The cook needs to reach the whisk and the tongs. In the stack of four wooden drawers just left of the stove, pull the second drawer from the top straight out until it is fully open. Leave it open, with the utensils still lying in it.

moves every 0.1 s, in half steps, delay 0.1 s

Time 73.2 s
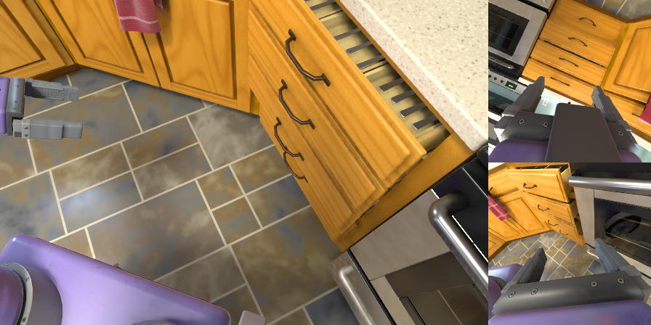C564 R541618229521552583595511469094e511522214 L427627335585548521464525590094e373531293

hold
L507502502503504500500
L521506506504510502500
L536512512508516504500
L549518514514522504492
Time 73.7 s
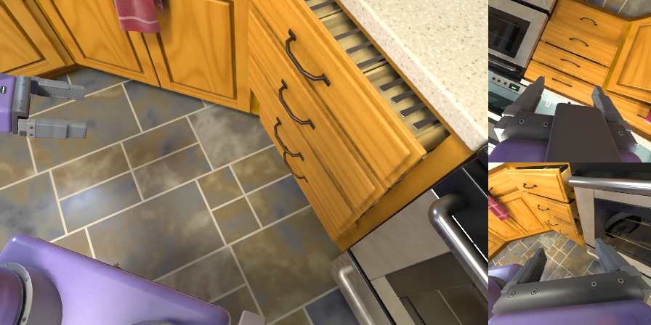C564 R541618229521552583595511469094e511522214 L430628336586548518468523592094e374531294

L557520518517528504500
L564522520517530504484
L568524521519530504500
L568524521522530505487
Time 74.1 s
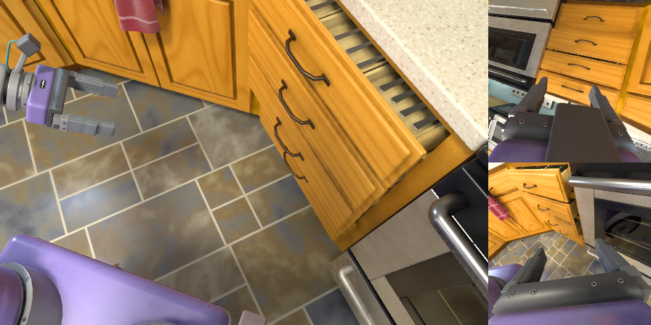C564 R541618229521552583595511469094e511522214 L442633339587549506487510599078e379536304

L568522521522530505500
L568524521522528505492
L569524523522528505500
L569524523524528503492
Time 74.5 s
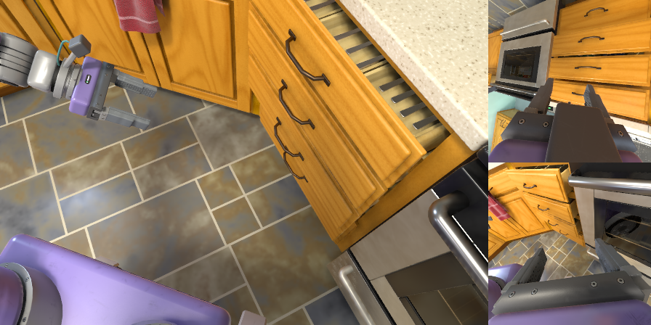C564 R541618229521552583595511469094e511522214 L457638344585552495509494599062e387542313

L569524523524528503500
L569524523525526505492
L569522523527526504500
L568522524527524504492
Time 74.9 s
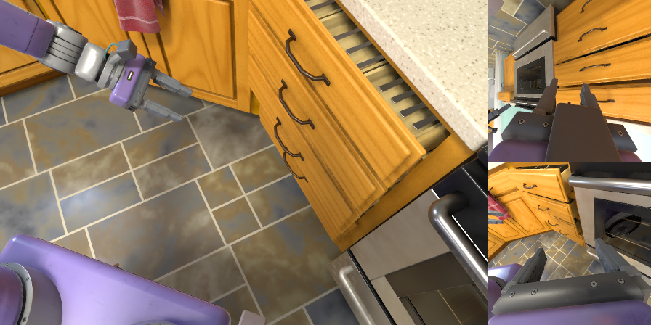C564 R541618229521552583595511469094e511522214 L474643350581557487532475591046e400550321

L568524524527524504500
L569524523527524504492
L569522523528524502500
L569522526528522502492
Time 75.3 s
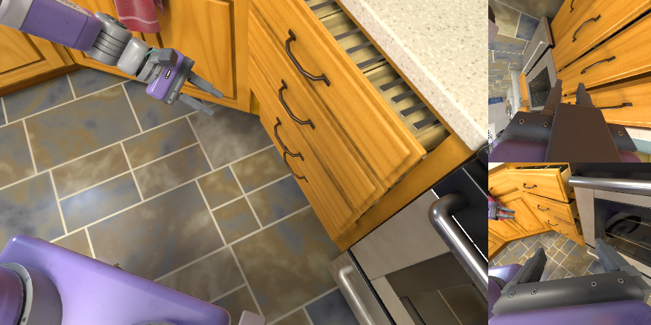C564 R541618229521552583595511469094e511522214 L489649354577561484549459577030e412557324

L567522527530522501500
L568522524531522503500
L568522524531522503500
L568522524531520503500
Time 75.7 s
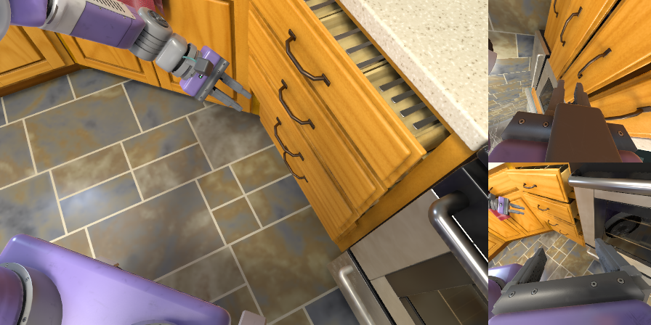C564 R541618229521552583595511469094e511522214 L501653359574566485560446560022e420563326

L559520523528518502500
L554516520524516501500
L543512516518512500500
L530510511514508501500
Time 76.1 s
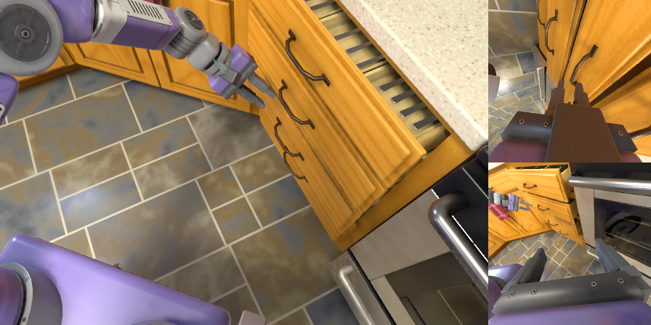C564 R541618229521552583595511469094e511522214 L514657364571569488567437540022e431571325

L518506506508506501500
hold
L501500502
hold
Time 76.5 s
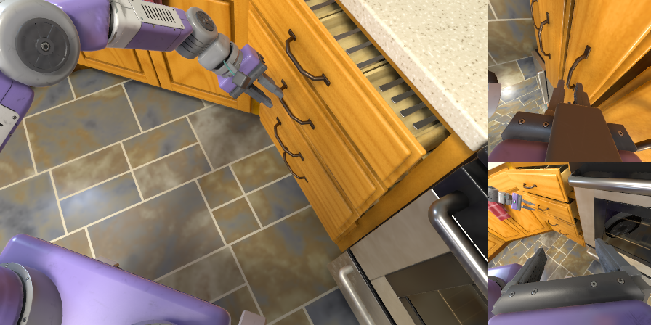C564 R541618229521552583595511469094e511522214 L517658365571570489569436534022e435574325

L500500500
L509510498
L522524495
L533534493
L538536492
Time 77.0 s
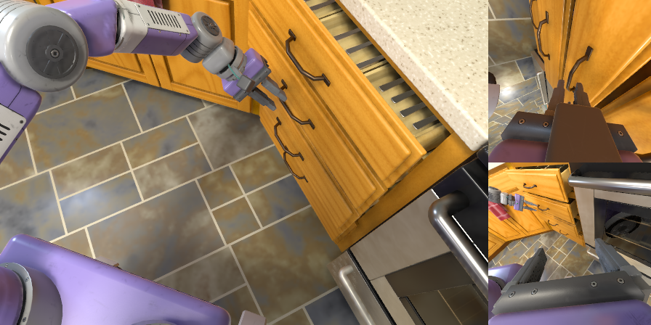C564 R541618229521552583595511469094e511522214 L521662364571570489569436534022e438579324

L532530494
L521522498503498500478
L513512500
L507504499500500500500
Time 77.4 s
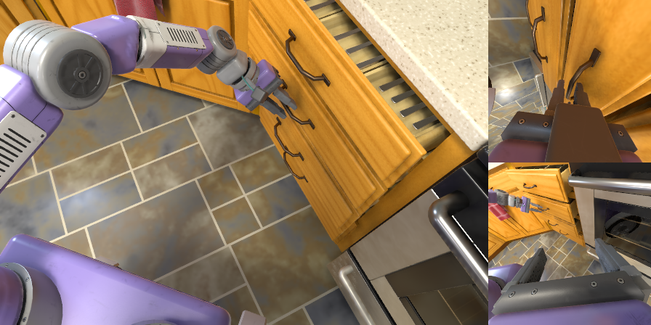C564 R541618229521552583595511469094e511522214 L526667363571570490569436534022e442584323

hold
L500502500
hold
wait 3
L489500496
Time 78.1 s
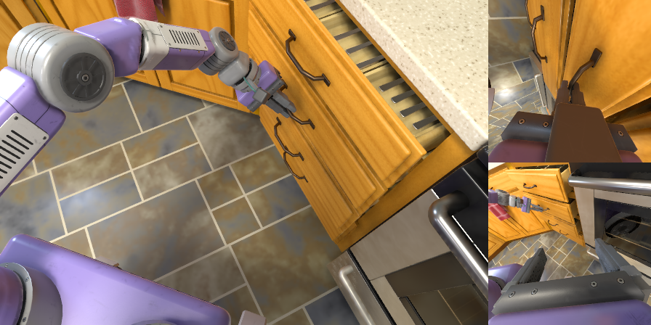C564 R541618229521552583595511469094e511522214 L526667363571570490569436534009e442585323

L475500489
L456500479
L441500471
L426500465e442450515
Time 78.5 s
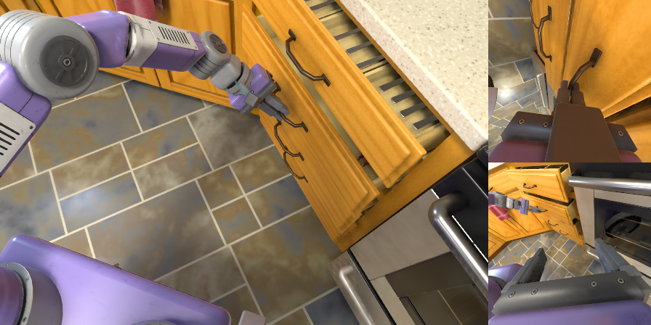C564 R541618229521552583595511469094e511522214 L521667360571570491568435534009e438581325

L417500460e434452514
L409500457e422458516
L406500454e414466515
L403502454e411472512
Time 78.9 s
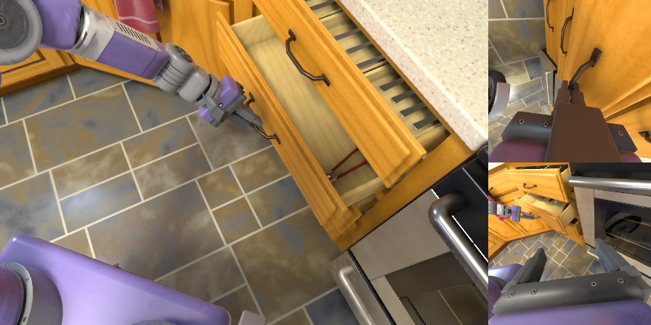C564 R541618229521552583595511469094e511522214 L504667352571570491568436534009e425571328

L403502454
L403502454
L403502454
L403502454
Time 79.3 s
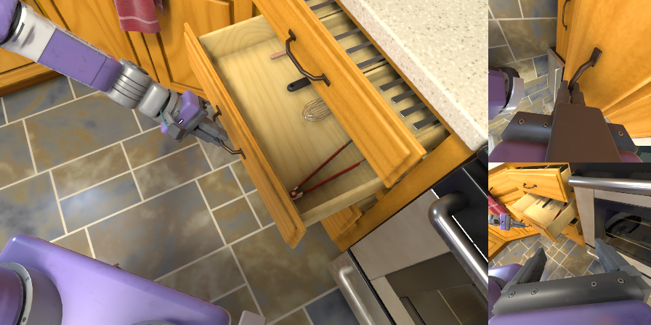C564 R541618229521552583595511469094e512522214 L485667343571570491568436534009e405566330

L403502454
L403502454
L404502455
L413502459
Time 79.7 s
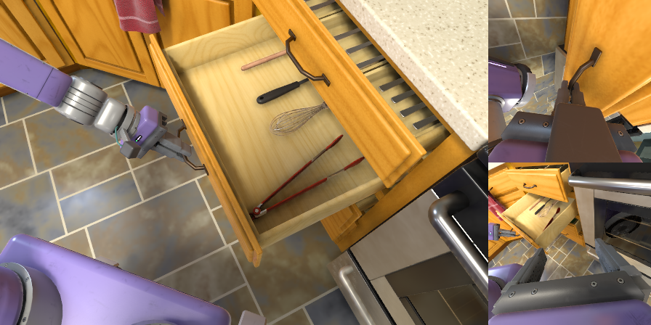C564 R541618229521552583595511469094e512522214 L466667333571570491568436534009e385565328

L421502462
L432502469
L441502474
L455502481
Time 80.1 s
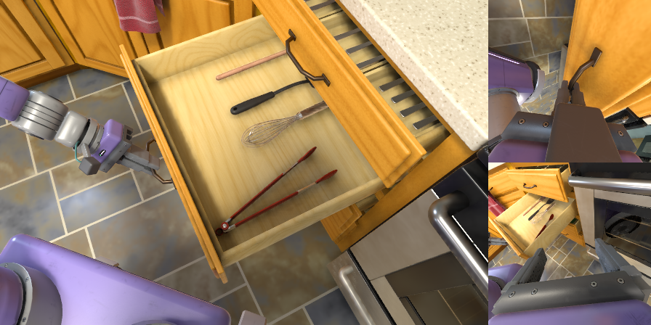C564 R541618229521552583595511469094e512522214 L451667325571570491568436534009e370564322

L464502486
L473502489
L479502491
L486502496
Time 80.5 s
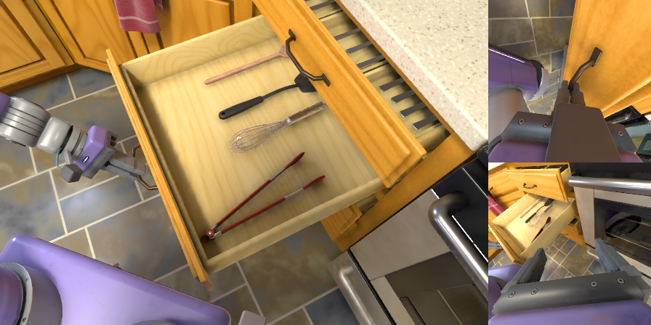C564 R541618229521552583595511469094e512522214 L445667322571570491568435534009e365562319

hold
hold
L489502496498502501518
hold
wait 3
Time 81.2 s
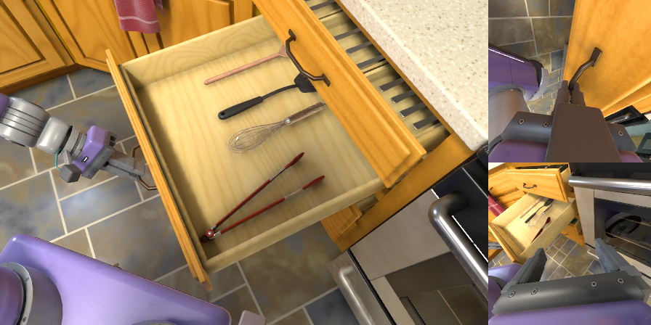C564 R541618229521552583595511469094e512522214 L445667322571570490568435534013e365562319

hold
L496494501
L484484503
L473468502500500500523
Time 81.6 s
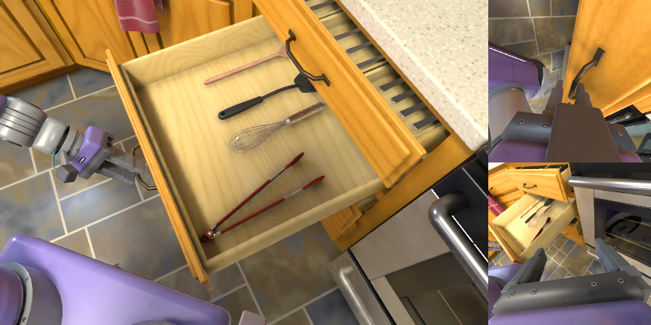C564 R541618229521552583595511469094e512522214 L443667322571570490569436534027e365561318

L464454504
L460444505500500500540
L461440507500500500540
L467446504500500500540
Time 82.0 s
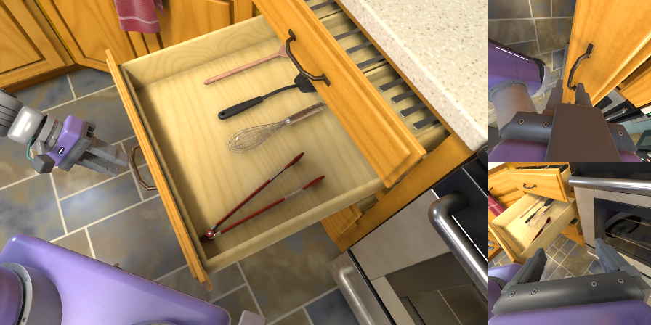C564 R541618229521552583595511469094e512522214 L436658323571570490569436534027e367549311

L476456502500500500540
L486472502500500500540
L493488501500500500529
L498498501
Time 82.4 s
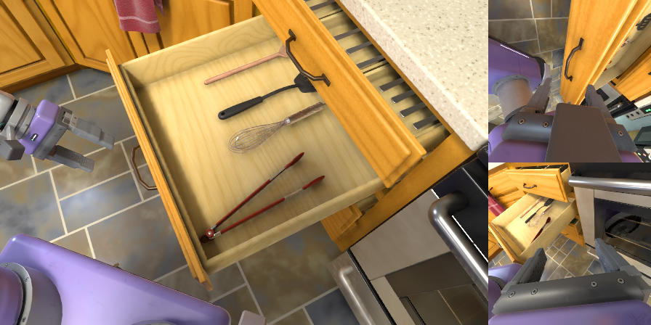C564 R541618229521552583595511469094e512522214 L431648324571570490569436534072e368540303

hold
hold
hold
hold
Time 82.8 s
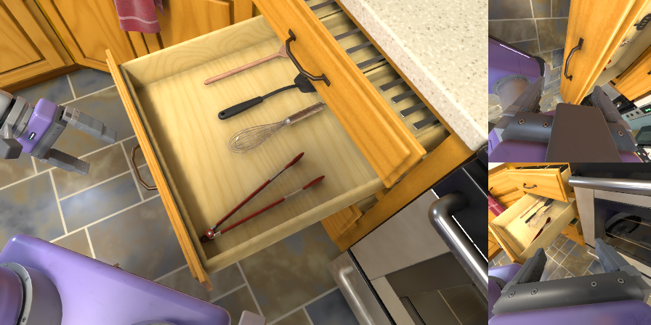C564 R541618229521552583595511469094e512522214 L430648324571570490569436534094e368540303

hold
hold
hold
hold
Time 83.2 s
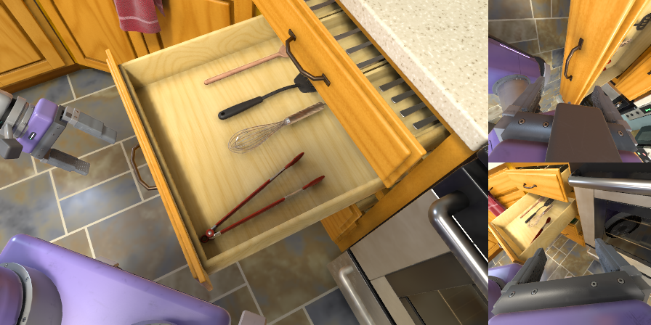C564 R541618229521552583595511469094e512522214 L431648324571570490569436534094e368540303

hold
hold
hold
hold
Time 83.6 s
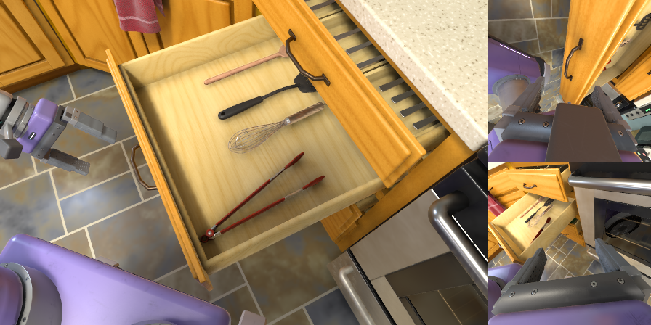C564 R541618229521552583595511469094e512522214 L431648324571570490569436534094e368540303

done
